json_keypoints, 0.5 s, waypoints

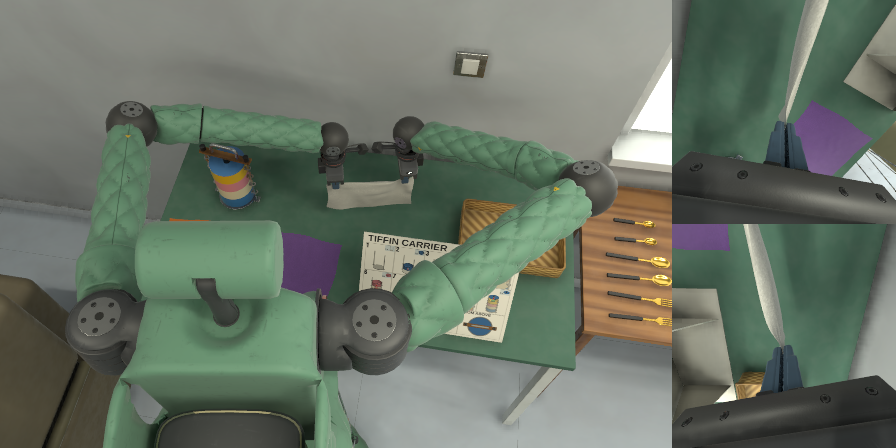R 713 -351 215, 1 1 -100, 100 7 1, 2. L 696 -149 215, 0 0 -100, -100 -8 0, 2. Base. Camera -306 -233 1672, 51 5 -86, 2 -100 -5
{"right": {"points": [711.9, -351.8, 335.4, 701.7, -352.0, 215.3, 723.7, -350.4, 215.5]}, "left": {"points": [695.8, -148.7, 334.7, 684.5, -149.5, 214.7, 706.6, -147.8, 214.7]}, "base": [0.0, 0.0, 0.000]}

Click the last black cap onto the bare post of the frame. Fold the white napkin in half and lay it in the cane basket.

{"right": {"points": [699.4, -355.3, 337.9, 687.7, -354.6, 217.8, 712.6, -354.5, 217.9]}, "left": {"points": [697.3, -151.8, 338.0, 685.2, -151.6, 217.9, 710.5, -151.4, 218.0]}}
